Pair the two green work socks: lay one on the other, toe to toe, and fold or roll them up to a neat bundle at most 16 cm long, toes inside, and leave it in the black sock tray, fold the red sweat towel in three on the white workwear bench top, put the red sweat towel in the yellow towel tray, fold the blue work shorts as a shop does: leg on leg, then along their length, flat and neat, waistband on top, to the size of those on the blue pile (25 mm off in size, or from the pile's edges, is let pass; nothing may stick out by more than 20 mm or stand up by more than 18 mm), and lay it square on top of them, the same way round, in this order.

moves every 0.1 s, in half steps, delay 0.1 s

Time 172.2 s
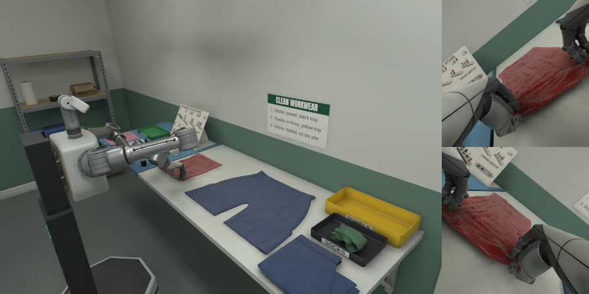C522 R422705643510599509575486565007t517542631i524564634m506567634r489565631e452615569 L391705682511599508420514441006t518457631i524435634m506434633r489435631e299650722

R504506500t500508498i500494499m500498500r500499500 L504506502t500494498
R504506500t500508498m500498500r500499500 L504506502t500493498i499506499m500502500r500501500
R504506502t500508497i499494498m500497499r500498500 L504506502t500493498
R504506502t500509497i499493498 L502506502t500493498
Rt500509497m500497499 Lt500492498i500506498m500502500r500501500
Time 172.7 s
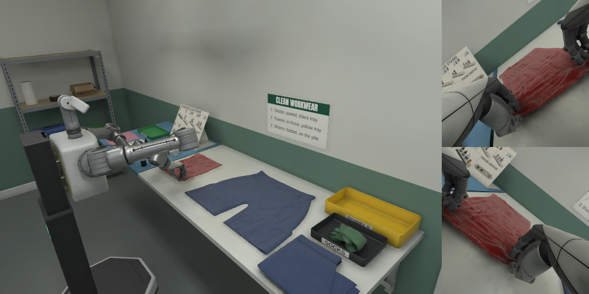C522 R423705644511599510575485565006t517542632i525563634m506566634r489563631e452615569 L392705682512599509421515441006t518457631i524436634m506435634r489437631e300651722

R502504500t500509497r500499500 L500506502t500491497
Rt500509497 Lt500491497i500507498m500503499r500502500
Rt500509497 Lt500491497
Rt500510497 Lt500491497
Rt500510497 Lt500491497
Rt500510497 Lt500491497
Rt500510497i499493498m500497499r500499500 Lt500491497
R502504498t500510497 L500504502t500491497
R502500498t500510497 L500500502500500502500t500491497
R506494500498502502500t500510496m500496499r500499500 L504494504498500504500t500491497
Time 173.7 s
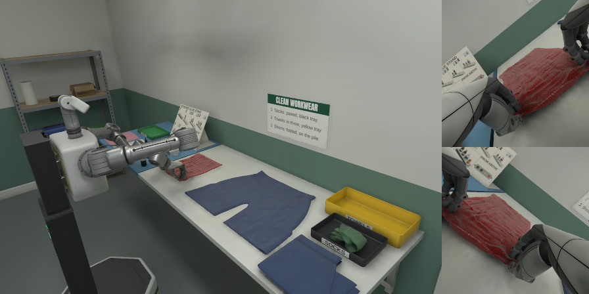C522 R423705644511599510575485565006t517543632i525563635m506566634r489562632e452615569 L392705683512599509421515441005t518457632i525436635m507436634r489438631e300650722

R508484503496502504500t500510496i499492497 L506484506496500504500t500491497
R512474505496500506500t500510496m500496499r500499500 L507474510496502506500t500491497
R512468505495500508500t500509497 L509466511495502508500t500491497i499507498m500503499r500501500
R514468507493500508500t500510497 L513466511493500510500t500490497
R517472511491500509500t500510497r500499500 L515470513491500509500t500490497i499508498
